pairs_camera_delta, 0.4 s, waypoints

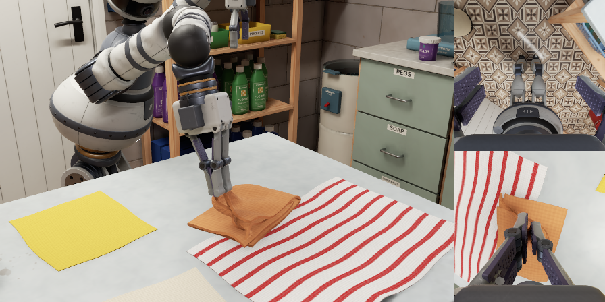R -16 55 851, 19 98 9, -86 12 50, 4. L 28 -289 1383, 1 93 38, -16 37 -91, 120. Camera 451, -1 -93 -38

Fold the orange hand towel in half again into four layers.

R: position x=+5 y=-11 z=+2 rotation rx=-1.4 ry=-2.4 rz=+10.7 grip=-4 | L: position x=+0 y=+0 z=+0 rotation rx=+0.0 ry=+0.0 rz=+0.0
